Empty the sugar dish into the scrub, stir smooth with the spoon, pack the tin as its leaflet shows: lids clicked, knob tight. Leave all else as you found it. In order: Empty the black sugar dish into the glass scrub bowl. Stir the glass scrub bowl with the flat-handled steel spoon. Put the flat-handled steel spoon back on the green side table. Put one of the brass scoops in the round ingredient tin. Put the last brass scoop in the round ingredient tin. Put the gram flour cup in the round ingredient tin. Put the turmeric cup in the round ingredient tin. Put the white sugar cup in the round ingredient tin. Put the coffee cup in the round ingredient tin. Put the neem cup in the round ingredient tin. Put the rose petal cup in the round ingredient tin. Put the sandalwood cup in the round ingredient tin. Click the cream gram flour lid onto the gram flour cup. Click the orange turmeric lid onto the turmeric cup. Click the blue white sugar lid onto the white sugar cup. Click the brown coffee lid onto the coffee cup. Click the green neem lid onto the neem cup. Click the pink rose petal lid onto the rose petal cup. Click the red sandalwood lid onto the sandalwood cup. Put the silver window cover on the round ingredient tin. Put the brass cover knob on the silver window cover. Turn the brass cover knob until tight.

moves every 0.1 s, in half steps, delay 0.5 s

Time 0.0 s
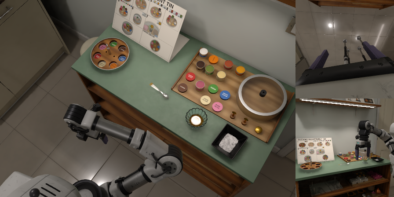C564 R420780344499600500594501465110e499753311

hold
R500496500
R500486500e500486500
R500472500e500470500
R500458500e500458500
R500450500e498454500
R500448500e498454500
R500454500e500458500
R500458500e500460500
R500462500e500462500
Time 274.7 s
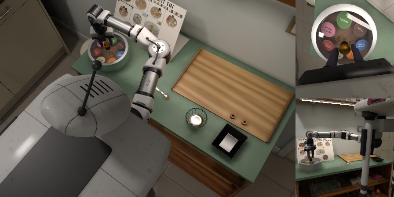C564 R422803479500600500599500513041e492749423

hold
hold
hold
hold
hold
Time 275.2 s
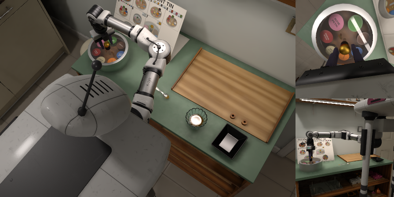C564 R422803479500600500586500551041e492749423

hold
hold
R500500500500546500500
R500500500500594500500
R500500500500614500500
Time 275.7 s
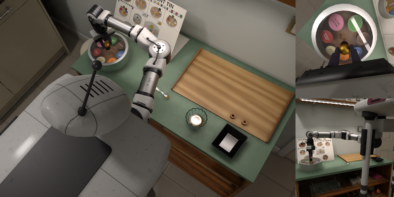C564 R422803480500600500586500552031e492749423

R500500500500614500500
R500500500500614500500
R500500500502616500500e500500500
R502500500502616500500
R502500500502614500500
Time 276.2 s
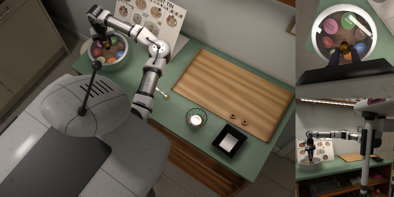C564 R422803480500600500599500511031e492749423

R502500500500614500500
R502500500502616500500
R502500498502616500500
R502500498502616500500
R502500498500614500500
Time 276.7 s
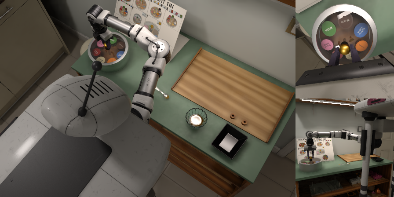C564 R422803480500600500560500420031e492748423

R502500498500614500500
R503500496500616500500
R503500496500616500500e502498500
R503500496500614498500
R503500496500614500500
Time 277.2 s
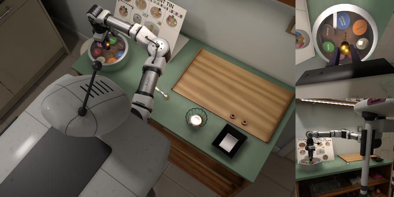C564 R422803480499600501462500408031e492746422

R503500496500616500500
R501500496500616500500
R501500496500614500500
R501500496500614500500
R501500496500614500500
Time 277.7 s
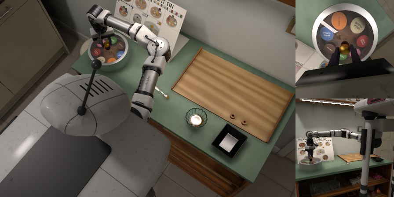C564 R422803480500600501401500486031e492744422

R501500496500614500500
R501500496500616500500
R501500496500608500500
R500500498500568500500
R500500498500526500500
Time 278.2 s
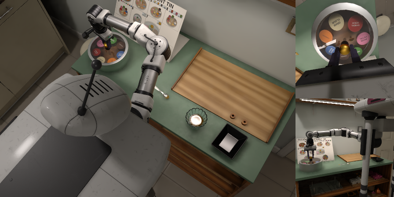C564 R422803480500600501438500578031e491741422

hold
hold
R500500498500500500510
R500500498500500500509
hold
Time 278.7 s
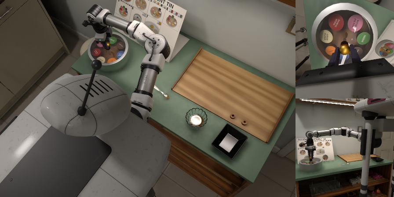C564 R422803480500600500515500599031e491738422

hold
R500500500502492500500
R500500500500452500500
R500498500500410500500
R500500500500390500500
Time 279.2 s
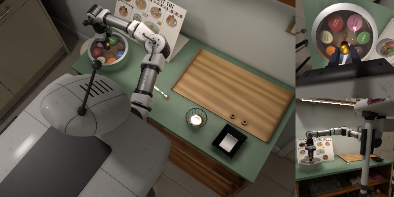C564 R422803480500600500516500599039e491738422

R500500500500386500500
R498500500498384500500
R500500500498384500500
R500500500498386500500
R500500500500386500500
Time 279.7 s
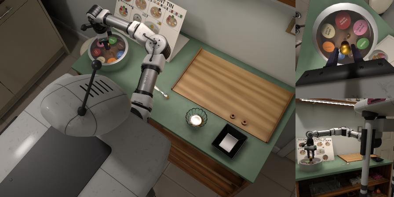C564 R422803480500600501474499596040e491739422

R498500500500386500500
R500500500500386500500
R500500502498384500500
R500500500498384500500
R500500500500386500500e504518501
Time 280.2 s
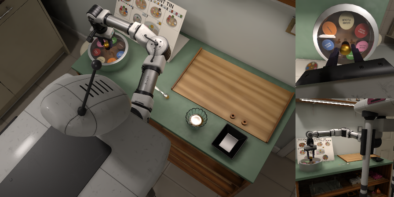C564 R422803480500600500404500526040e492742422

R500500500500386500500
R500500500498384500500
R500500500498384500500
R500500500500386500500
R500500500500386500500
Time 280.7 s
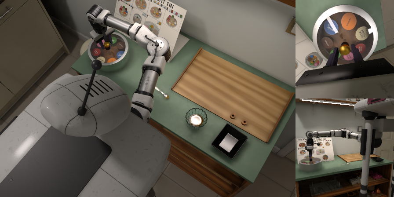C564 R422803480500600500429500430040e492744422

R500500500498386500500
R500500500498384500500
R500500500498384500500
R500500500500386500500
R500500500500386500500
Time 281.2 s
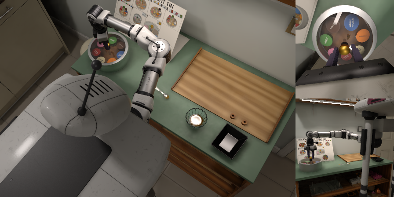C564 R422803480500600501524501403040e492747423

R500500500498386500500
R500500500498384500500
R498500500500392500500
R500500500500432500500
R500500500500474500500
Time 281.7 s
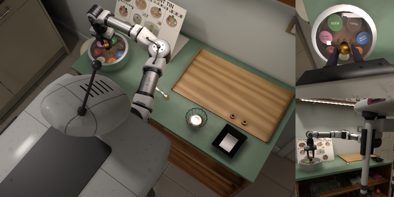C564 R422803480500600500596500472040e492748423

hold
R500500500500500500479
hold
hold
hold
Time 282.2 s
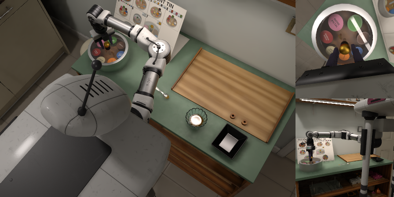C564 R422803480500600500586500551040e492749423

hold
hold
hold
hold
R500500500500546500500e498504502
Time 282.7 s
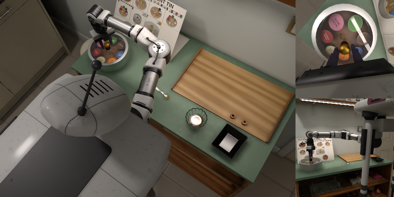C564 R422803480500600500586500552032e492749423

R500500500500592500500
R500500500500614500500
R500500500502614500500
R500500500502616500500
R500500500500616500500
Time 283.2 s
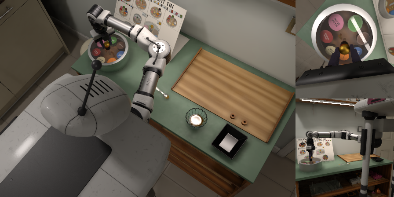C564 R422803480500600500587500549031e492749423

R502500500500616500500
R502500500502614500500
R502500500502614500500
R502500500502616500500
R502500498500616500500
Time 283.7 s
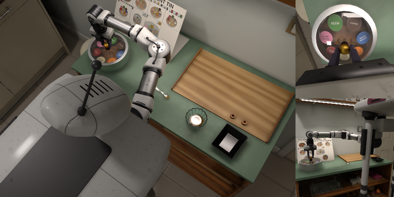C564 R422803480500600500587500452031e492748423

R502500498500614500500
R502500498500614500500e500496500
R502500498500616498500
R503500496500616498500
R503500496500614498500
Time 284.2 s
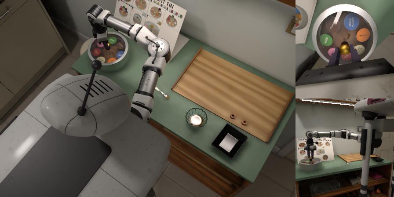C564 R422803480499600500502500400031e492746423

R503500496500614500500
R503500496500616500500
R503500496500616498500
R501500496500616498500
R500500500500482500500
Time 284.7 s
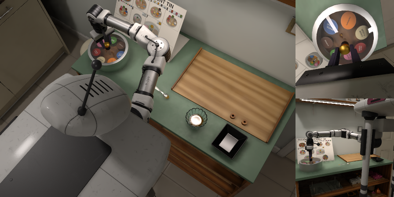C564 R422803480499600501415500447031e492745423

hold
hold
hold
hold
R500500502500522500500
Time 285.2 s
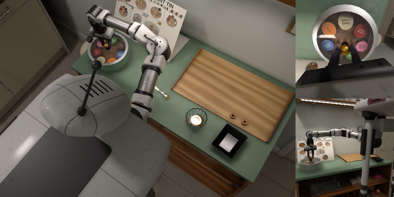C564 R422803479500600501408500540031e491742422

R500500502500544500500
R500500502502552500500
R502500502502552500500
R502500502500548500500
R502500500500542500500
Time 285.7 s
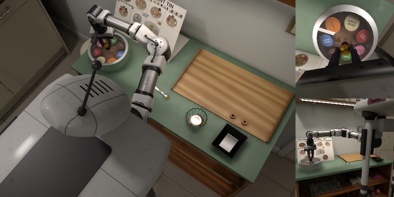C564 R422803479500600500401500510031e492743422

R500500500500536500500
R500500500500530500500
R502500500500526500500
R502500500500520500500
R502500500500514500500
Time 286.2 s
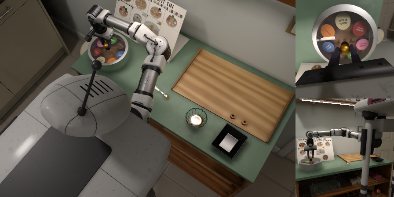C564 R422803480499600500414499551031e492741422

R500500500500510500500
R500500500500508500500
hold
hold
R500500498500500500510
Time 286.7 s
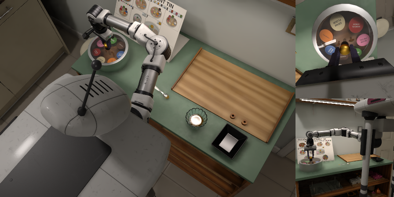C564 R422803480499600501427499569031e492741422

hold
hold
hold
R500500500
hold
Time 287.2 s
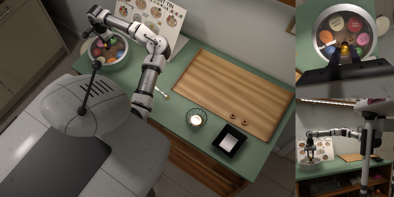C564 R422803480499600501430499571031e492740422

R500496500
R500476500
R500450500500500500529
R503430494
R504418486
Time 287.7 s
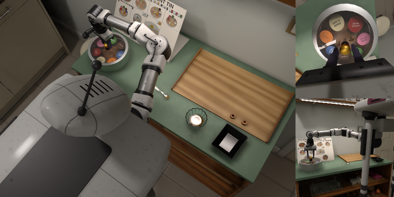C564 R422803480499600501430499571041e492740422

R508420477
R508426473
R508440475
R507456479
R504476488
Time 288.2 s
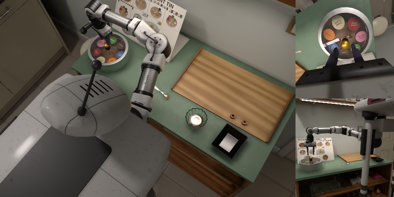C564 R422792479499600501430499571045e492736421

hold
hold
hold
R500500500
hold
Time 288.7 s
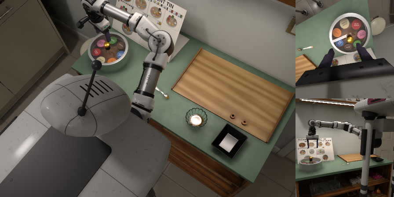C564 R424776473499600501430499571070e495727417

hold
hold
hold
hold
hold
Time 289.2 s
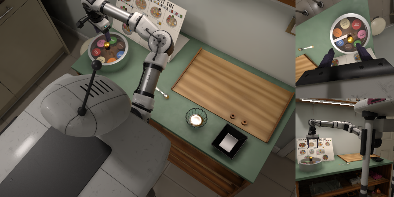C564 R424776472499600501430499571070e495726417

hold
hold
hold
hold
hold
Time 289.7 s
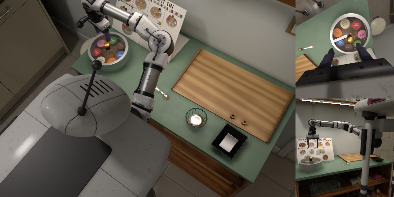C564 R424776472499600501430499571070e495726417

hold
hold
hold
hold
hold
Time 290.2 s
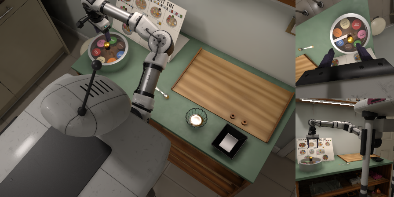C564 R424776472499600501430499571070e495726417

done
